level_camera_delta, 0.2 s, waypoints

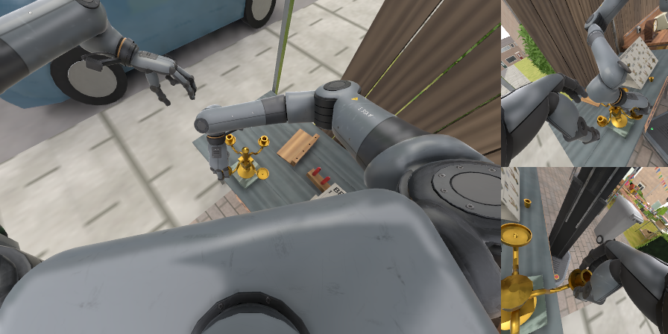R -101 628 270, 2 100 3, -2 3 -100, 34, tips 17 22 124, 26 72 125, 6 72 125, -13 40 66. L -223 387 409, 23 95 -21, -96 20 -19, 67, tips 17 -5 124, 27 -88 125, 6 -88 125, -13 -41 67. Base. Head -11 66. Camera 834, 0 91 41, 100 0 0

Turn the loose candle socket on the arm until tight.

R498499499498443498499t500500500i500500500m500500500r500500500 L500500499500500500501t500500500i500500500m500500500r500500500 B500500500
